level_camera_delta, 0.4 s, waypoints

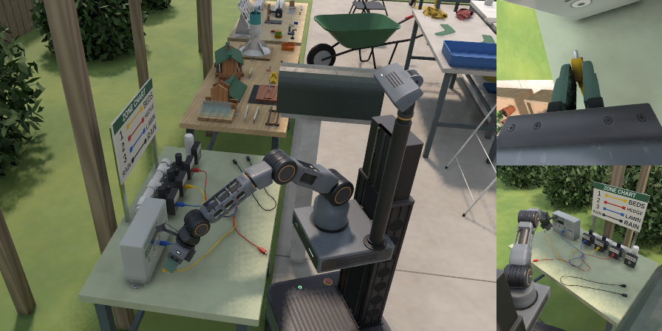R -247 1166 1103, -50 83 -25, 14 36 92, 13. Base. Camera 2061, 1 56 83, 100 -2 0

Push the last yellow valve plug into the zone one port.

R483501512500500500487 B500500500
